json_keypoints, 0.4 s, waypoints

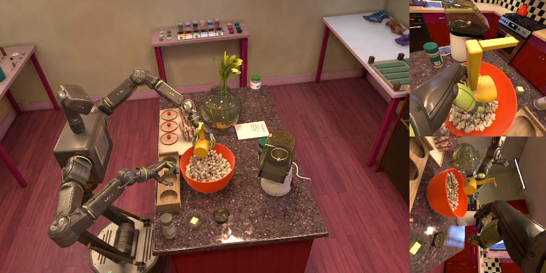R 472 -237 1198, 71 -7 -70, 34 91 25, 42, tips 15 19 124, 24 75 125, 6 76 125, -10 40 66, -21 39 59. L 598 7 1143, -22 -65 -73, -97 21 11, 68, tips 17 -7 125, 21 -89 126, 4 -90 126, -13 -90 121, -28 -85 109. Base. Camera 671 -1177 2267, -3 75 -66, 100 -2 -7
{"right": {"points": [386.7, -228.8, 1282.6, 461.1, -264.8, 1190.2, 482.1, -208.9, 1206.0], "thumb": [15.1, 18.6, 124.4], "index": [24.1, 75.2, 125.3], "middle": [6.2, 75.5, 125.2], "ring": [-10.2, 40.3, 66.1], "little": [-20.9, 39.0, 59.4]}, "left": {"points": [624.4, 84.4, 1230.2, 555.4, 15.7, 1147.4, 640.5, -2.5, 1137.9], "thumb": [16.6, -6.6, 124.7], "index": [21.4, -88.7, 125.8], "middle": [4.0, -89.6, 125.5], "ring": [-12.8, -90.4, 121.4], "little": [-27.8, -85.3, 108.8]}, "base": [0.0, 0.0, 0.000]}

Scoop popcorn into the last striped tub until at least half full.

{"right": {"points": [386.0, -226.7, 1282.7, 460.3, -262.9, 1190.4, 481.4, -206.6, 1206.2], "thumb": [15.2, 18.0, 124.4], "index": [24.1, 75.0, 125.3], "ring": [-10.4, 40.4, 65.7], "little": [-21.2, 39.0, 59.6]}, "left": {"points": [631.8, 70.1, 1226.8, 570.9, 0.1, 1142.4, 641.6, -15.2, 1135.3], "thumb": [16.8, -37.6, 120.7], "index": [20.9, -71.9, 125.4], "middle": [4.3, -80.1, 124.6], "ring": [-12.1, -86.5, 121.6], "little": [-27.9, -85.3, 108.8]}, "base": [0.2, 0.0, 0.000]}
